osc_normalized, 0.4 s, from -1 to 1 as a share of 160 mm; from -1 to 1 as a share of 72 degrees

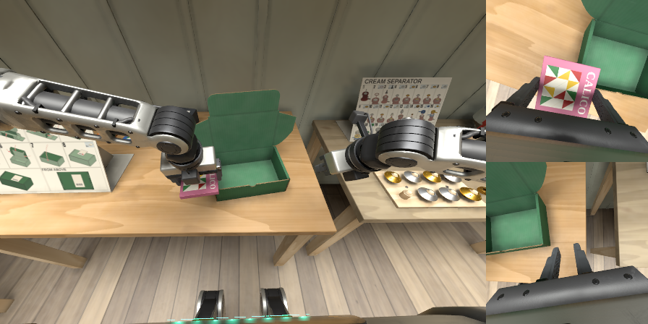R 402 -242 160, 49 7 -87, 19 -98 3, 26. L 383 110 148, 25 4 -97, 13 -99 0, 98. Base. Head -2 48. Camera 119 -3 511, 66 -2 -75, -3 -100 0

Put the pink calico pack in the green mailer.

[0.000, 0.000, 0.000, 0.000, 0.000, 0.000, 0.52, 0.301, -0.415, -0.099, 0.000, 0.000, 0.000, -0.64, 0.000, 0.000, 0.000, 0.000, 0.000]
